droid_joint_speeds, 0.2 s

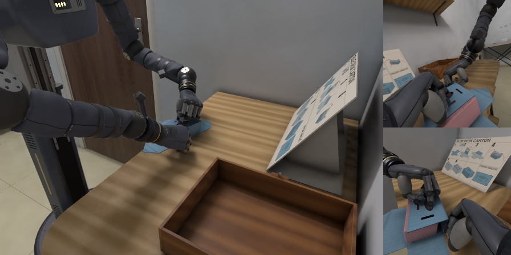R joints 54 31 -109 95 -15 -21 120, 422 31 11, -14 53 -84, 91 41 11, 0, tips 21 44 80, 17 47 124, 7 44 74, -10 40 66, -22 39 60. L joints -3 28 -20 97 93 -47 -54, 407 80 52, -3 -61 -79, -63 63 -46, 0, tips 21 -44 80, 17 -49 125, 6 -43 74, -10 -40 66, -22 -39 60. Torso joints 781. Base. Camera 698 -604 478, -30 81 -51, 94 34 0

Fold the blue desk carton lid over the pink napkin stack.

[0.00, 0.00, 0.00, 0.00, 0.00, 0.00, 0.00, 1.00, 0.000, 0.000, 0.000, 0.000, 0.000, 0.000, 0.000, 0.000, 0.000, 0.000, 0.000, 0.000, 0.000, 0.000, 0.000, -0.04, 0.05, 0.02, 0.12, -0.03, 0.01, 0.09, 1.00, 0.000, 0.000, 0.000, -0.002, 0.007, 0.002, 0.000, 0.000, 0.000, 0.000, 0.000, 0.000, 0.000, 0.000, 0.000, 0.000, 0.000, 0.000, 0.00]
